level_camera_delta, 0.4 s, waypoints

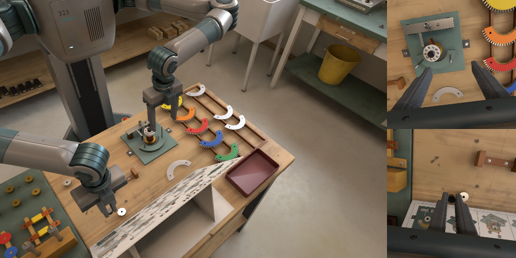R -185 759 317, 1 100 0, 75 -1 67, 15. L -48 702 632, 0 100 0, 75 0 66, 82. Base. Camera 821, 7 76 65, 100 -9 0

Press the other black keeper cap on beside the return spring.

R519471655500500500486 L660535516500500500546 B500500500
